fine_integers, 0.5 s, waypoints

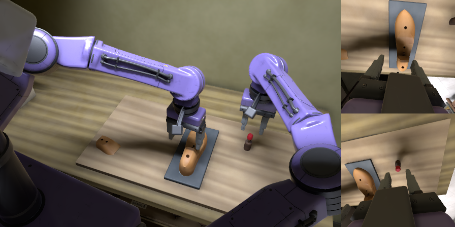R 595 -281 121, 0 0 -100, 9 -100 0, 42. L 467 -116 121, 2 0 -100, -3 -100 0, 76. Base. Camera -47 -323 755, 65 32 -69, 43 -90 -1
59488,-28118,12135,-31382,-1445,-44,4218,46673,-11590,12052,31389,-424,335,7601,0,0,0

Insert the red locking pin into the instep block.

59515,-28001,12152,-31407,-1449,-54,4218,43628,4028,10984,28104,-14041,74,7551,-19,0,1
